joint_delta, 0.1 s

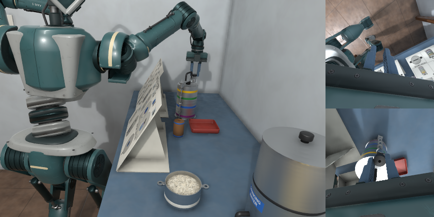R joints -46 140 7 63 -34 70 162, 514 -498 236, 0 1 -100, 9 -100 -1, 25. L joints 137 38 -105 128 -51 81 136, 281 110 321, -1 0 -100, 80 -59 -1, 18. Torso joints 362. Base. Camera -739 -478 521, 92 11 -38, 14 -99 5

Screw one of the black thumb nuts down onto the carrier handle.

R496494511497489504441494 B500500500
